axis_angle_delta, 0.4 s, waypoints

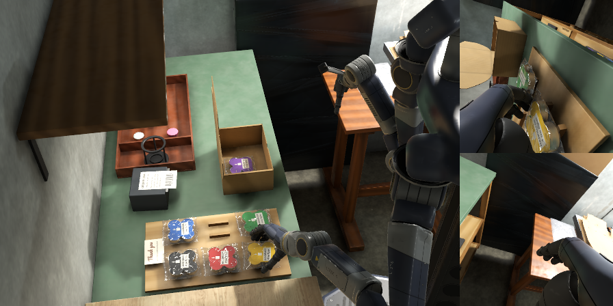R 279 -398 163, 17 0 -99, 7 -100 2, 96, tips 15 -12 123, 21 106 124, 4 106 125, -13 107 122, -28 104 102. L 419 169 38, 56 17 -81, -28 96 0, 86, tips 15 3 124, 21 -98 125, 4 -98 125, -13 -91 122, -28 -93 108. Base. Camera 253 1030 1250, 20 -70 -69, -97 -23 -4

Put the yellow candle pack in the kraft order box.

right position: 0.0 -0.1 0.0; rotation: 0.38 -0.93 -0.02 0.1
left position: 0.7 -2.9 5.0; rotation: -0.72 0.68 0.13 0.3; gripper: 7.1; thumb: 0.0 -1.4 0.1; index: 0.0 0.9 0.1; middle: 0.0 0.4 0.0; ring: 0.0 -0.1 0.0; little: 0.0 0.0 0.0
base: 0.0 0.0 0.0
